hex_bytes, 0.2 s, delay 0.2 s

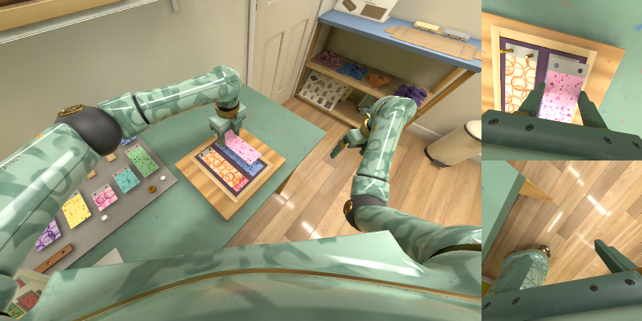R 415 518 342, 0 100 0, 99 0 11, 110. L -39 447 362, 0 100 0, 70 0 72, 57. Base. Camera 533, 0 86 51, 100 0 0

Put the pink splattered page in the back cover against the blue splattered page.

8008008008008008000008037E6828800800800926800800800
